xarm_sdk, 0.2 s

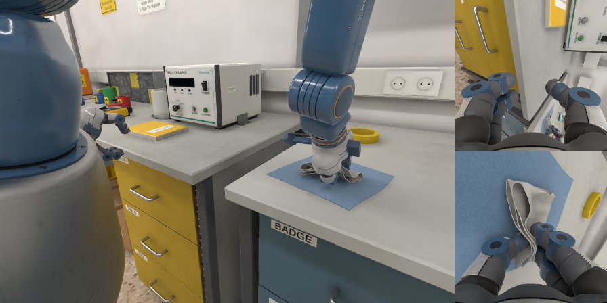R 255 -577 915, 47 -44 -76, 57 -51 65, 0, tips 0 -12 115, 16 8 119, -16 7 119. L 448 -71 947, 58 -58 -57, 40 -41 82, 40, tips 0 32 116, 15 -30 117, -15 -30 117. Camera -198 -318 1135, 93 -7 -35, -9 -100 -4
right.set_servo_cartesian([254.9, -576.9, 915.0, 139.8, 0.3, 47.7])
right.set_gripper_position(0)
right.move_thumb(0.0, -12.2, 115.1)
right.move_index(15.6, 8.2, 119.1)
right.move_middle(-15.7, 7.3, 119.3)
left.set_servo_cartesian([448.2, -71.3, 947.1, 125.0, -0.2, 44.8])
left.set_gripper_position(294)
left.move_thumb(0.0, 32.0, 115.8)
left.move_index(15.2, -30.2, 117.4)
left.move_middle(-15.4, -30.2, 117.4)

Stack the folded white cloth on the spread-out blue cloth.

right.set_servo_cartesian([257.0, -579.0, 917.7, 139.7, 0.3, 47.7])
right.set_gripper_position(129)
right.move_thumb(0.0, -23.2, 116.1)
right.move_index(15.6, 22.2, 118.1)
right.move_middle(-14.7, 21.3, 117.3)
left.set_servo_cartesian([448.1, -71.3, 947.2, 125.0, -0.1, 44.8])
left.set_gripper_position(295)
left.move_thumb(0.0, 31.7, 115.6)
left.move_index(15.2, -30.3, 117.3)
left.move_middle(-15.4, -30.3, 117.3)
